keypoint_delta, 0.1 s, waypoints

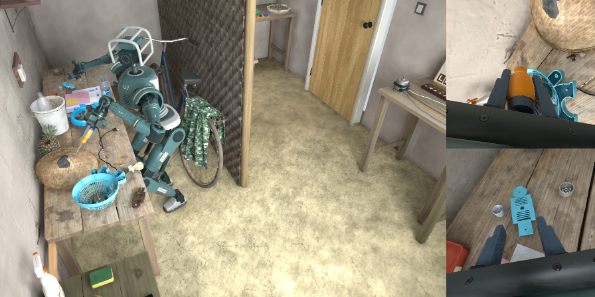R -1224 1233 2512, -64 60 48, 60 1 80, 46. L -721 1040 1437, -53 69 -48, 50 72 48, 30. Base. Camera 1349, -1 62 79, 100 1 0

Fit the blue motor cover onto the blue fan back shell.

R474540515500497506502497504 L500499500485480487515524516 B500500500
